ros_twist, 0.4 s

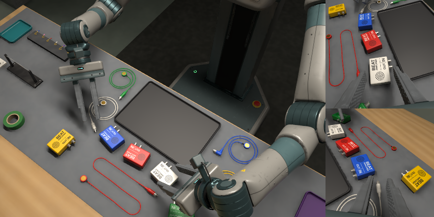R 696 -160 51, 53 56 -64, 72 -69 -1, 30. L 713 158 54, -11 -63 -76, -98 18 0, 61. Camera 954 306 863, -43 -31 -85, -58 82 -1

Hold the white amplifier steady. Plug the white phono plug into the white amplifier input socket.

right_twist: {linear: {x: 0.010, y: 0.009, z: -0.056}, angular: {x: 0.00, y: 0.00, z: 0.01}}
right_gripper: {position: 0.030}
left_twist: {linear: {x: -0.002, y: -0.010, z: -0.054}, angular: {x: 0.01, y: 0.02, z: 0.00}}
left_gripper: {position: 0.061}
